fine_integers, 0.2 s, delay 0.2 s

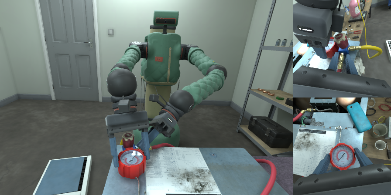R 1203 -203 37, 49 18 -85, 34 -94 -1, 75. L 1130 -177 24, 54 -67 -52, -81 -23 -55, 23. Camera 1543 -183 336, -94 3 -34, 2 100 4
120343,-20296,3694,-28864,-5046,-8164,7481,112975,-17657,2387,18661,-18867,14923,2296

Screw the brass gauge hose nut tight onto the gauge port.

120386,-20356,3719,-28898,-4948,-8221,6498,113330,-17589,2597,19267,-16656,11860,2935
